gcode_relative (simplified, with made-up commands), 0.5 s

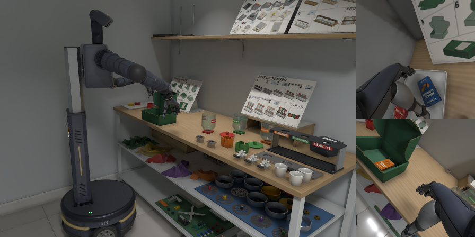R 447 -252 908, -8 11 -99, 83 56 0, 96, tips 15 -12 123, 21 106 124, 4 106 126, -12 107 122, -28 103 103. L 578 568 877, 0 0 -100, -62 -78 0, 96, tips 15 12 123, 21 -106 124, 4 -106 125, -13 -107 122, -28 -104 102. Base. Camera -178 -1884 1354, 38 89 -26, 92 -39 2

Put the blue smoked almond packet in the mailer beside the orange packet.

T2 G91 G1 X7.7 Y9.7 Z-58.9
